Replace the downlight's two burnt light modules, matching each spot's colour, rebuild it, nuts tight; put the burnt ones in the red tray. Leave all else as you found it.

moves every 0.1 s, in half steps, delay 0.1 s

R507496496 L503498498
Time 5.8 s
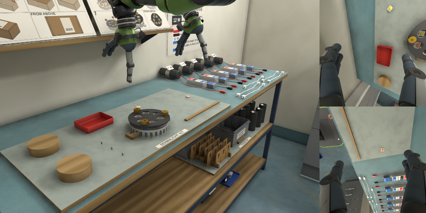C522 R531547512500600500431500573126t500425646i512574647m488574647e585461475 L460549468467588535560548436126t500575645i512426647m488426647e527486396

R507490496e497488502 L503492498
R507478496e497476502 L502480499e496476505
R507464496e498464501 L502466499e496462505
R507458496e498456501 L502460499e494454506
R508466494e498462501 L503468498e496462505
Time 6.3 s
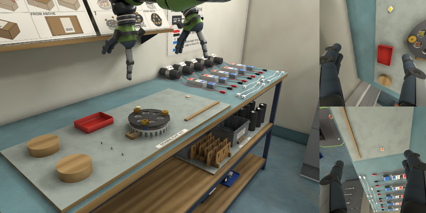C522 R531544512500600500431500573126t500425646i512574647m488574647e584459475 L459546468467588535560548436126t500575645i512426647m488426647e527484396

Re498476501 Le496476505
hold
hold
hold
hold
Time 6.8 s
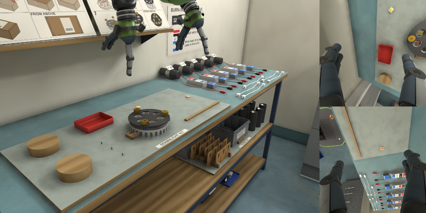C522 R531541512500600500431500573126t500425646i512574647m488574647e584455475 L460543468467588535560548436126t500575645i512426647m488426647e527480396

hold
R512514511504494509500 L510508493505514504500t500495500i500505500m500505500
R521534532507488522500 L516520487507532507500t500488500i500512500m500512500
R541558555516476535500 L528538477510554512500t500488500i500512500m500512500
R558570570521468543500 L537544469514572517500t500489500i500511500m500511500
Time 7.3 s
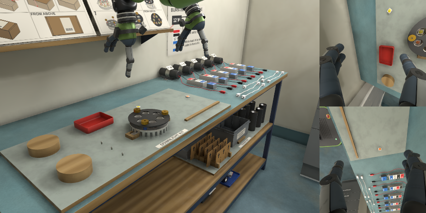C522 R532545515494600502429495570126t500425646i512574647m488574647e587459475 L461545467469586540553550432117t500568646i512434647m488434647e528482394

R586574572529456548500 L552552456512586521500t500489500i500511500m500511500
R615570568535446549500 L564552441509598525500t500489500i500511500m500511500
R642558552539440541500 L575554422504606528500t500489500i500511500m500511500
R662542532543436532500 L583552404499610532500t500489500i500511500m500511500
R673526508541436518500 L589550388492612534500t500489500i500511500m500511500
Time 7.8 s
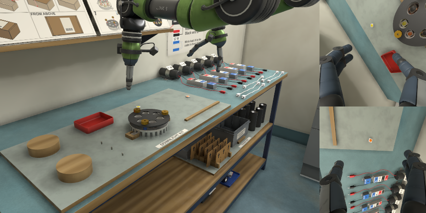C522 R551559529460591513418458539126t500425646i512574647m488574647e613487466 L472555457489580559495559420085t500551646i512450647m488450647e540495380

R675516490540436507500 L590546376484612537500t500489500i500511500m500511500
R675510475537438497500 L587540363477612537500t500489500i500512500m500512500
R673508465534440487500 L582534355470610539500t500488500i500512500m500512500
R669506455529442478500 L574524348463606539500t500488500i500512500m500512500
R668506449526444473500 L568516342459602539500t500495499i500504499m500504499
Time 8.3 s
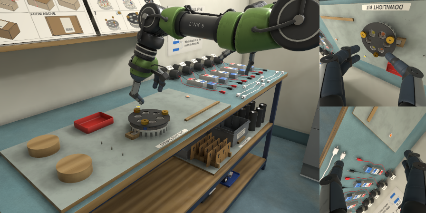C522 R590562525452586515413454484126t500425646i512574647m488574647e644504438 L492565428513589544421536451048t500533646i512468647m488468647e564504355

R664506444520446468500 L558504342454598540500t500481494i500515496m500515496
R663508438516448463500 L548492344452592539500t500495499i500504499m500504499
R661508435510450457500 L536484361454580535500t500482495i500514497m500514497
R658510431505450453500 L524480388459564529500t500504503i500497502m500497502
R653512430500452452500 L514484424473542520500t500506502
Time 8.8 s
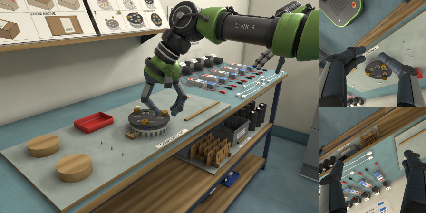C522 R620563514467594511416476450126t500425646i512574647m488574647e653505421 L501564399506599510400506498022t500518643i512479645m488479645e581504342

R646514430496454450500 L506490458483522511500
R628512437494460454500
R604510448491466461500 L499498496
R571508463492478474500
R539506479495488484500
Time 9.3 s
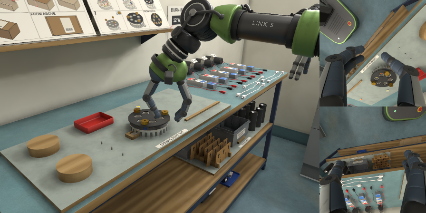C522 R647565502495600501431498428126t500425646i512574647m488574647e656502405 L501563392500600500401500512036t500527645i512474647m488474647e587503337

hold
R505500497
hold
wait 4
L503498498
hold
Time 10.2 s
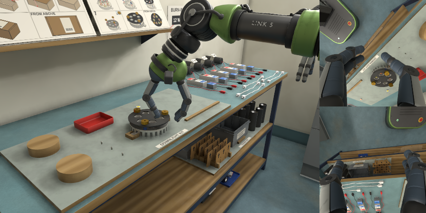C522 R650566500500600500433500426126t500425646i512574647m488574647e655502403 L501563392500600500401500511036t500527645i512474647m488474647e587503337

hold
hold
hold
B503502501
B511509503
B521518507
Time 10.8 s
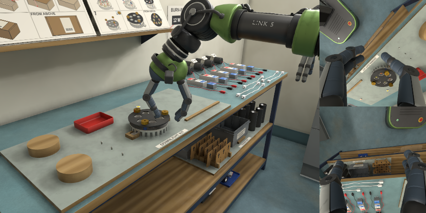C522 R650566500500600500433500425126t500425646i512574647m488574647e655502403 L501562392500600500401500511036t500527645i512474647m488474647e587502337

B531527510
L486508500 B540533513
B546539515
B550542516
B550542516
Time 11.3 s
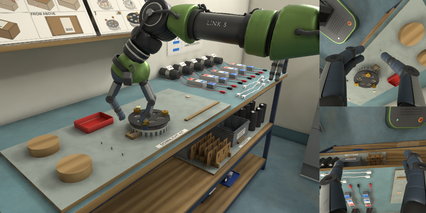C522 R619566504500600500437500423126t500425646i512574647m488574647e633502406 L476563389500600500400500507036t500527645i512474647m488474647e567503338

B548540516
B543537515
B537531512
B528523509
L506496499 B518515506
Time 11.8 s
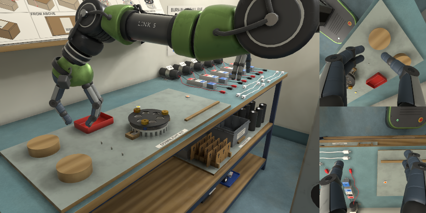C522 R583566506500600500441500420126t500425646i512574647m488574647e600502410 L445563384500600500400500502036t500527645i512474647m488474647e538502338

L507494501501500502500
L509494500
hold
hold
hold
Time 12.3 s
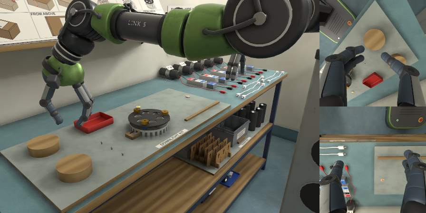C522 R580566506499600500441500419126t500425646i512574647m488574647e594502410 L443562383500600500400500501036t500527645i512474647m488474647e533502338

hold
hold
hold
hold
hold
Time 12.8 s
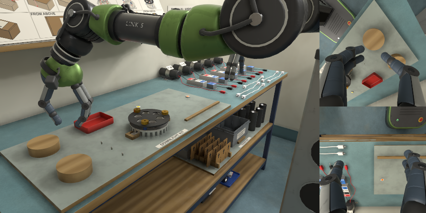C522 R579566507500600500441500419126t500425646i512574647m488574647e594502410 L441563384500600500400500501036t500527645i512474647m488474647e533502338

Rt500505500i500495500m500495500 L507502517500506500500
Rt500512500i500488500m500488500 L508506541500514500500
L511512573500526500500
Rt500511499i500489499m500489499 L515516598500534500500
Rt500511500i500489500m500489500 L523520617500542500500
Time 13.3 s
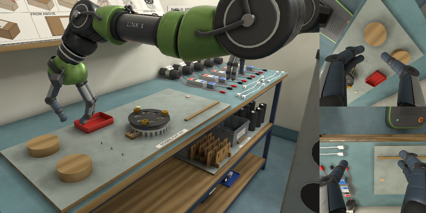C522 R579566506500600500441500419109t500436646i512562647m488562647e594502410 L443564391500600500401500510036t500527645i512474647m488474647e531503338

Rt500511500i500489500m500489500 L530522626502546499500
Rt500512500i500488500m500488500 L542522627501548497500
Rt500511500i500489500m500489500 L550524625501550497500
Rt500511500i500488500m500488500 L561524621501552497500
Rt500512500i500488500m500488500 L567526616502554499500
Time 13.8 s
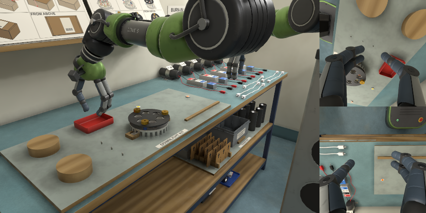C522 R579566507500600500441500419077t500452646i512546647m488546647e594502410 L450568416500600499409501541036t500527645i512474647m488474647e521504342

Rt500512500i500488500m500488500 L573526613502556499500
Rt500512500i500488500m500488500 L575526612502556499500
Rt500512500i500488500m500488500 L575526614501554497500
Rt500510498i500492499m500492499 L575524612501554497500
Rt500503500i500497500m500497500 L573524609501552497500
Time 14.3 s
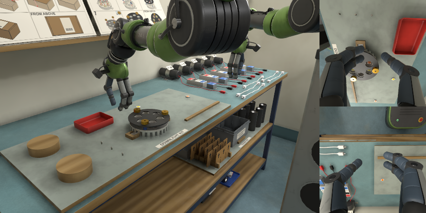C522 R579566507500600500441500419043t500470646i512529647m488529647e594502410 L464574440500600498431501573036t500527645i512474647m488474647e514505350

Rt500509498i500493499m500493499 L568522600502548499500
Rt500520494i500484496m500484496 L555522580502538499500
Rt500506499i500495499m500495499 L539518557502528499500
Rt500494502i500504501m500504501 L523512531502516499500
L511506512
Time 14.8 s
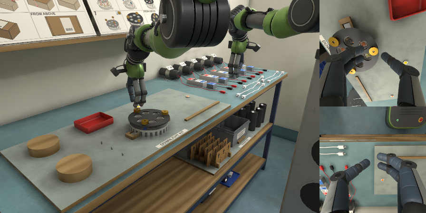C522 R579566507500600500441500419017t500484642i512518645m488518644e594502410 L476579457500600498455502589036t500527645i512474647m488474647e510504362

hold
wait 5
R501498497
hold
hold
R501498497 L501512497t500496500i500505500m500505500
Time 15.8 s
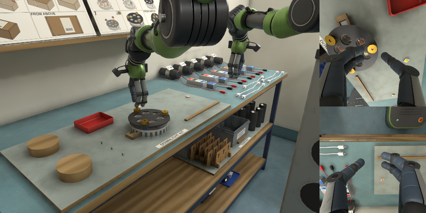C522 R579566507500600500441500419036t500473646i512526647m488526647e594502410 L476579458500600499456501590036t500527645i512474647m488474647e510504363

L498526496t500491500i500509500m500509500
L498536496t500489500i500512500m500512500
L496536497t500499500i500502500m500502500
L498526496t500493498i500506498m500506498
L499514498500500500500t500498500i500501500m500501500
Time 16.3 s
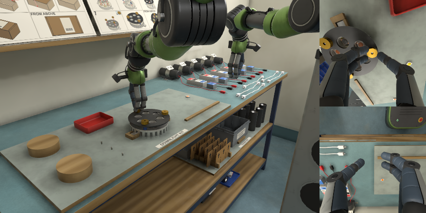C522 R579566506500600500441500419036t500473646i512526647m488526647e594502410 L476585458501600498456502590019t500519645i512483647m488483647e510503364

Lt500492498i500507498m500506498
L501500497500496500500t500488496i500511497m500511497
L501500497500468500500t500484493i500514495m500515495
L501500497500436500500m500514495
L501500497500408500500
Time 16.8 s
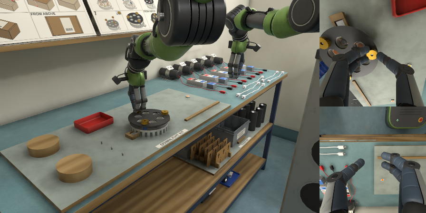C522 R579566506500600500441500419036t500473646i512526647m488526647e594502410 L476586458501600498449502586014t500516644i512485646m488484646e510503365

L500502496500384500500
L500502496500366500500
L500500496499352503500
L500500496499344503500
L500500496499340503500
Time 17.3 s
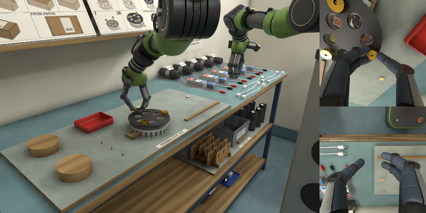C522 R579566506500600500441500419036t500473646i512526647m488526647e594502410 L476586458503600500400503508014t500516644i512486646m488485646e509501377

L502500495498340501500
L503500496498340501500
L503500496496340502500
L503500496496340500500
L503500496497340499500
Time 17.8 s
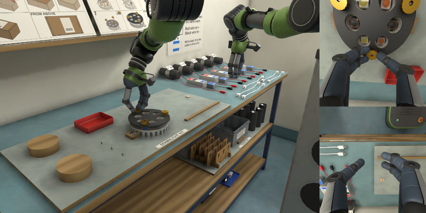C522 R579566506500600500441500419036t500473646i512526647m488526647e594502410 L476586457501600503440503420014t500516644i512486646m488485646e505494392

L503498496497340499500
L501498497497340499500
L501500497497340499500
L501500497499340498500
L501500497499340498500
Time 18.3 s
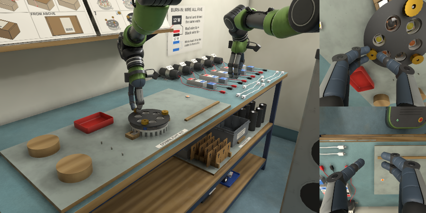C522 R579566507500600500441500419036t500473646i512526647m488526647e594502410 L476586457498600502544502410014t500516644i512486646m488485646e496486402

L501500497501340497500
L502500499501340497500
L502500499501340497500
L499500498502340499500
L499500498502340499500
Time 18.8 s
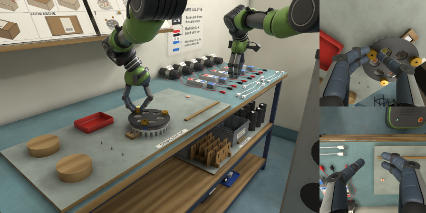C522 R579566506500600500441500419036t500473646i512526647m488526647e594502410 L477586458497600499600503500014t500516644i512486646m488485646e495494389

L499500498502340499500
L499502498502340499500
L499502498502348499500
L501502497503356501500
L501500497504384500500t500492497i500505498m500507497
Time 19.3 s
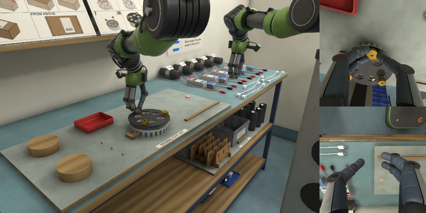C522 R579566506500600500441500419036t500473646i512526647m488526647e594502410 L476585458499600496546504589014t500516644i512486646m488485646e503501372

L501500497505426502500t500499500i500500501m500501500
Lt500502500i500499500m500499500
Lt500503500i500498500m500497500
Li500498499
L502500499500500500500
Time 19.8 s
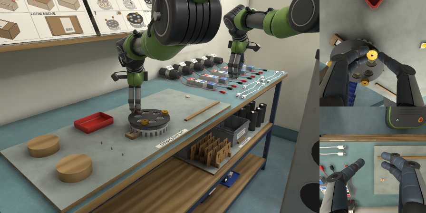C522 R579566506500600500441500419036t500473646i512526647m488526647e594502410 L476586458500600498506502600019t500519644i512484646m488482646e508503366

hold
Lt500499500
L501498497500522500500
L503498496500558500500
L503498496500596500500
L504498498500626500500
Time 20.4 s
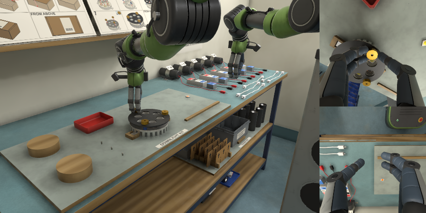C522 R579566506500600500441500419036t500473646i512526647m488526647e594502410 L476586458500600498516502599021t500519645i512482646m488481646e507503367

L504500498502644499500
L502498499501654497500
L501498497501658497500
L501496497499658498500
L503496496499658498500t500499499
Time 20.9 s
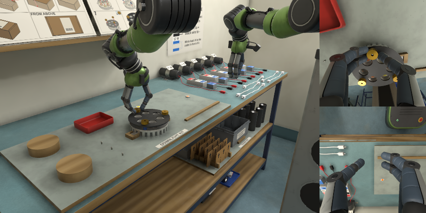C522 R579566506500600500441500419036t500473646i512526647m488526647e594502410 L476586458497600499591503542021t500520645i512482646m488481646e499499379

L502496495497658499500
L500496496497658499500
L500496496497658499500
L500496496497658499500
L499496494498658501500t500499500
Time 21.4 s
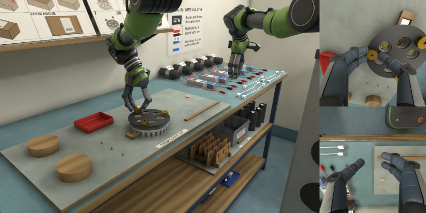C522 R579566507500600500441500419036t500473646i512526647m488526647e594502410 L476586457498600502578503438021t500519644i512482646m488481646e494489397

L498498496498660501500
L498498496499660503500
L496498497499660503500
L496498497499658503500
L497498499499658503500
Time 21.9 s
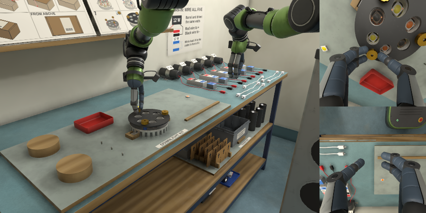C522 R579566507500600500441500419036t500473646i512526647m488526647e594502410 L476586457502600502479503402020t500519644i512482646m488481646e500489400

L497498499499658503500
L497498499502658504500t500500501
L500498500502658504500
L500498500504658503500
L500498500503658501500
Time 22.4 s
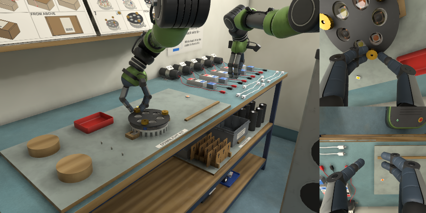C522 R579566507500600500441500419036t500473646i512526647m488526647e594502410 L476586457503600499403503475021t500519645i512482646m488481646e508498383

L500500500503654501500t500498501i500501501m500502501
L501498502505642502500t500501501i500503501m500504501
L501498502505626502500m500504500
L501498502505610502500t500498499i500502500m500502499
L499498503504576500500t500491497i500503498m500504498
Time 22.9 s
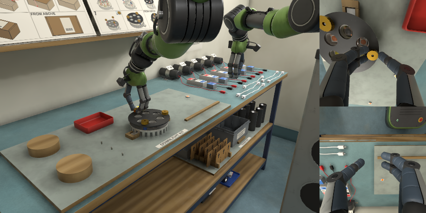C522 R579566506500600500441500419036t500473646i512526647m488526647e594502410 L476586458502600497429504571020t500521646i512484647m488484647e510503368

L498498501504542500500t500484494i500508496m500509496
Lt500482492i500512495m500512495
Lt500484493m500513495
hold
Lt500485494
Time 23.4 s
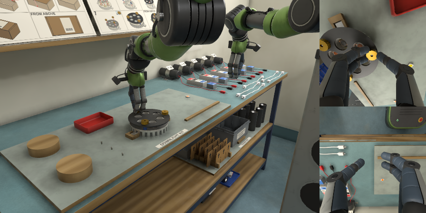C522 R579566507500600500441500419036t500473646i512526647m488526647e594502410 L476586458501600498457502590015t500516644i512485646m488484646e509503365

L501496497500482500500t500488496i500510497m500511496
L501496497500450500500t500492497i500507497m500508497
L501496497500418500500i500506498
L501496497500392500500m500507498
L501496497501372502500t500491497
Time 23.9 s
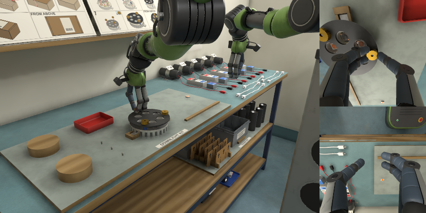C522 R579566506500600500441500419036t500473646i512526647m488526647e594502410 L476586458502600498433503574016t500517645i512485646m488484646e510503366

L501496497501356502500
L500496496499348503500t500489496i500507498m500508497
L500496496499342503500t500488496m500509497
L500496496498342501500i500508497
L501496497498340501500
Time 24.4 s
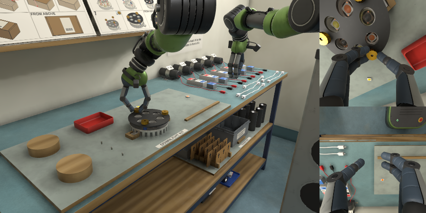C522 R579566506500600500441500419036t500473646i512526647m488526647e594502410 L476586457503600501401503483015t500517645i512485646m488484646e509500379

L503496496498342501500
L503496496497342499500
L503496496497342499500
L503496496496340497500
L503496496498340496500
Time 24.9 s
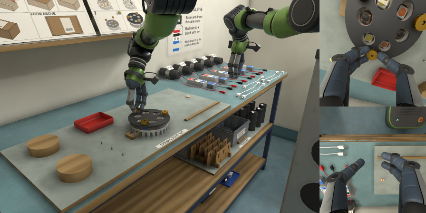C522 R579566507500600500441500419036t500473646i512526647m488526647e594502410 L476586457500600503471503404015t500517645i512485646m488484646e502491397

L504496498498340496500
L504496498501340497500
L504496498501340497500
L502496499501340497500
L502496499501340497500
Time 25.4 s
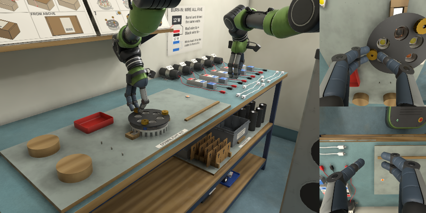C522 R579566507500600500441500419036t500473646i512526647m488526647e594502410 L476586457497600501573503432015t500517645i512485646m488484646e495488400

L502496499503340496500
L502496499504340498500
L502496499504340498500
L502496499504340498500
L500496500505340497500
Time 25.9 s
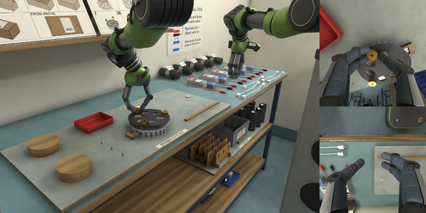C522 R579566507500600500441500419036t500473646i512526647m488526647e594502410 L476586458497600497594504535015t500517645i512485646m488485646e498497383

L500496500506344499500
L500496500504354500500
L500496500504370500500t500492497i500506498m500507498
L503496501504410500500t500498499i500502499m500502499
Lt500501500i500499500m500499500
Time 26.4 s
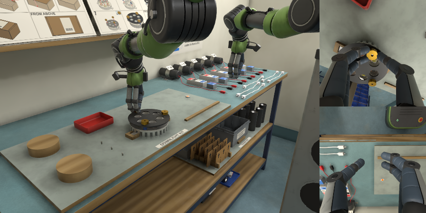C522 R579566506500600500441500419036t500473646i512526647m488526647e594502410 L476586458500600496519504598016t500517645i512485646m488484647e506502369

L503496501t500502500i500498500m500498500
L502496499t500503500i500497500m500497500
hold
hold
hold
